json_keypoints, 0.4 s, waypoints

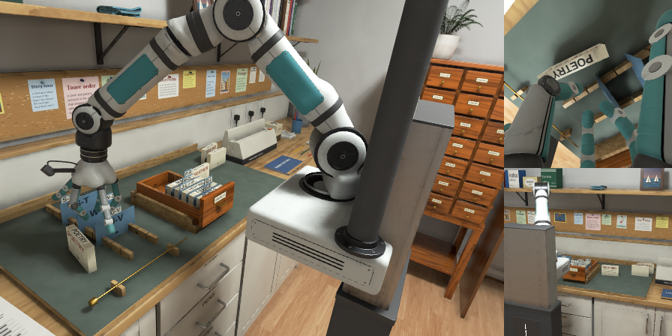R 574 288 944, 4 6 -100, 1 -100 -6, 33, tips 0 -25 146, 109 -36 132, 14 20 147, -15 20 147, -111 -36 131. Base. Camera -109 714 1410, 44 -81 -39, -85 -51 10
{"arm": {"points": [569.2, 281.4, 1063.4, 574.2, 315.0, 945.2, 574.8, 261.9, 942.1], "thumb": [0.0, -24.5, 146.2], "index": [109.4, -35.5, 132.4], "middle": [14.5, 19.8, 146.6], "ring": [-14.8, 19.8, 146.6], "little": [-111.2, -36.4, 130.7]}, "base": [0.0, 0.0, 0.000]}

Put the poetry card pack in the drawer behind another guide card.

{"arm": {"points": [573.0, 323.0, 1041.7, 580.1, 359.1, 924.5, 570.1, 307.5, 919.9], "thumb": [0.0, -24.6, 146.2], "index": [112.9, -36.6, 128.8], "middle": [14.5, 19.9, 146.5], "ring": [-14.2, 19.7, 146.7], "little": [-113.4, -36.5, 128.5]}, "base": [-0.1, 0.0, 0.000]}
